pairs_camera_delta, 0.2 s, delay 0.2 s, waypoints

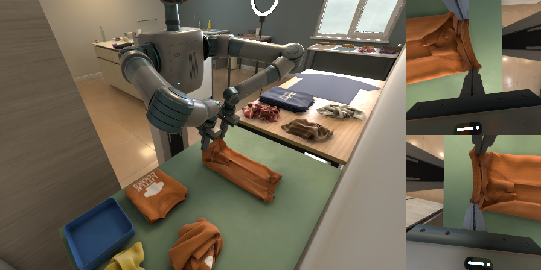R 6 70 969, -11 72 68, 71 54 -45, 2. L 108 3 1059, -11 72 68, -71 -54 45, 2. Base. Camera 699, -4 -82 -57

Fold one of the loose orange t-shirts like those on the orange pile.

R: position x=+32 y=-13 z=-48 rotation rx=+3.1 ry=-1.9 rz=+2.3 grip=-2 | L: position x=+32 y=-13 z=-48 rotation rx=+1.7 ry=-1.2 rz=+1.5 grip=-2 | base forward=+1 left=+0 turn_left=+0.0
